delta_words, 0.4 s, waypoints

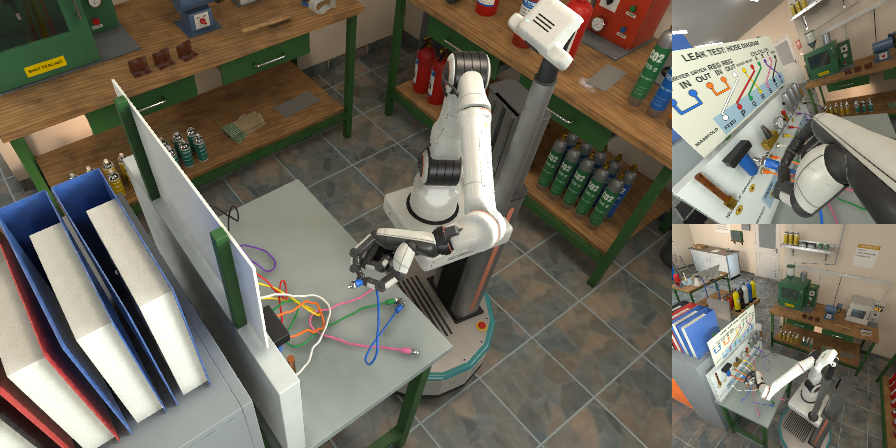R 74 1023 676, -60 52 -61, -71 1 71, 0, tips 25 59 155, 26 79 157, 9 64 89, -14 62 79, -31 59 72. Base. Camera 1409, 1 77 64, 100 -1 0

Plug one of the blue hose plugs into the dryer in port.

R left 43 down 75 near 28 tipaway 6 cw 3 tipright 7t502515491i503486492m500500500r499500500l501499501 B500500500
